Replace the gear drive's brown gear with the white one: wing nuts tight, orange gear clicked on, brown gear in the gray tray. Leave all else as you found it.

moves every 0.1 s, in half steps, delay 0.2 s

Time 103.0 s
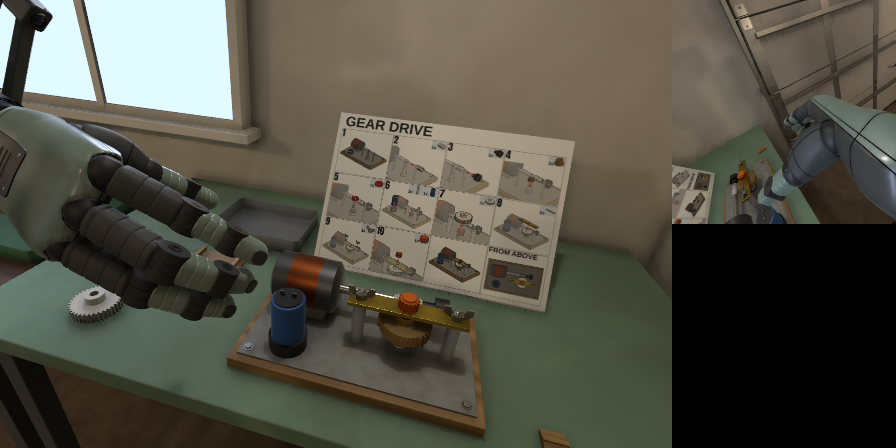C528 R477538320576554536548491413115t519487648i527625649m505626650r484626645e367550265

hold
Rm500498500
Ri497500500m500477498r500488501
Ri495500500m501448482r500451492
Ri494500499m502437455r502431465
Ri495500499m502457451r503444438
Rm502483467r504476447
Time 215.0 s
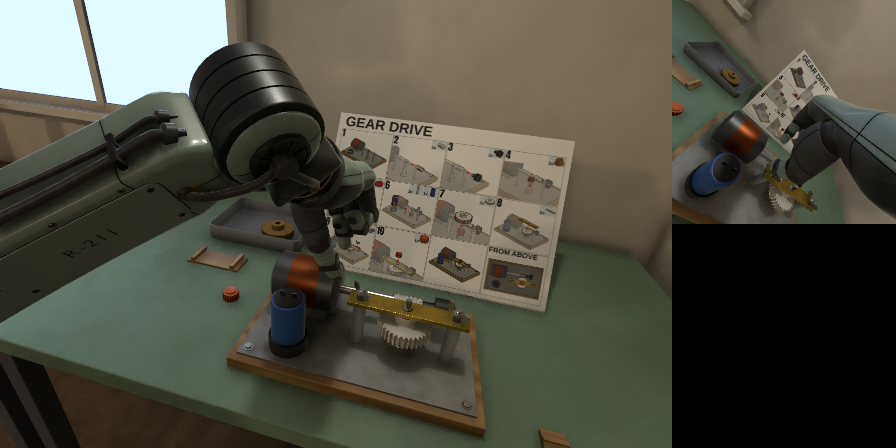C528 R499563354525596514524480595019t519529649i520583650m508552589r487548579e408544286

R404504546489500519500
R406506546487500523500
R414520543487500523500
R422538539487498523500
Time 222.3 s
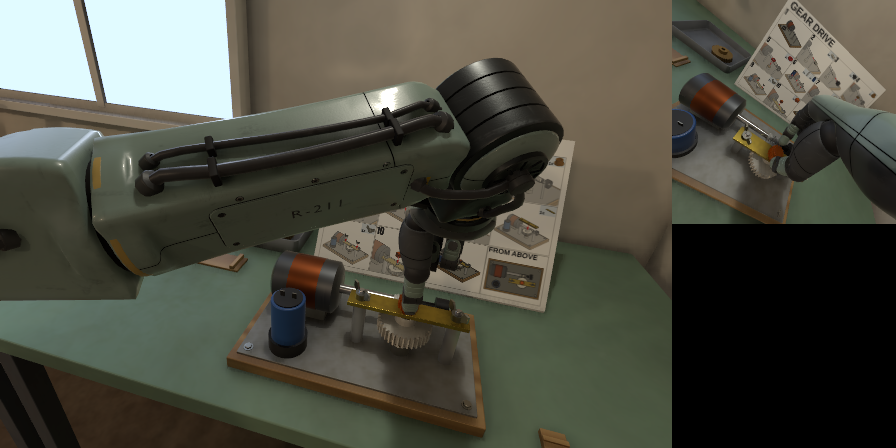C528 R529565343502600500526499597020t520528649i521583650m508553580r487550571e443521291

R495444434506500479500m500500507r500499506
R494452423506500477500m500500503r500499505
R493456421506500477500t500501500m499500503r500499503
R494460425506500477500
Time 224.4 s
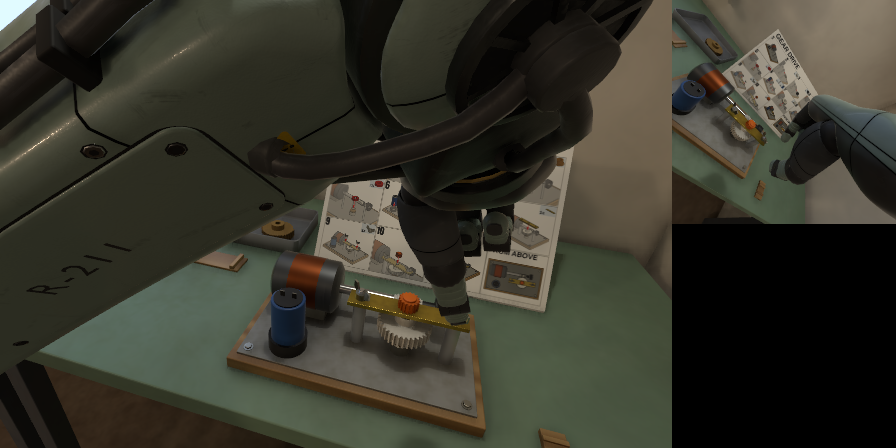C528 R528545315533594509523483596022t520528649i520585650m508553589r487548580e430534275

hold
hold
hold
hold
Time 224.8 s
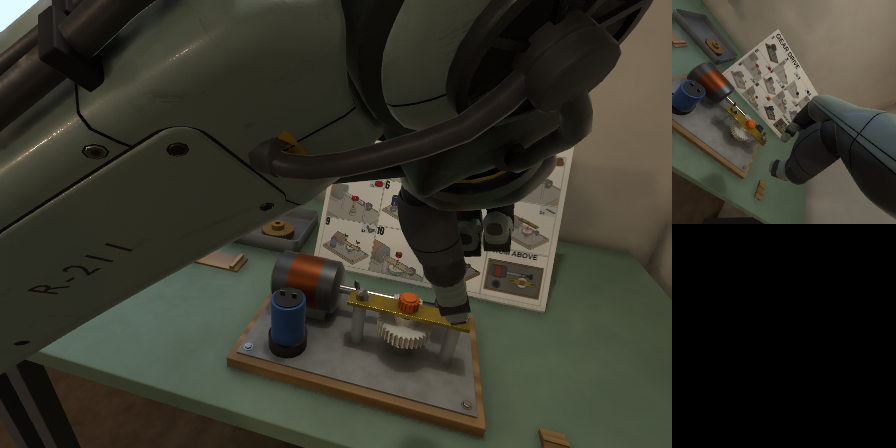C528 R528545315533594509523483596022t520528649i520585650m508553589r487548580e430534275

done
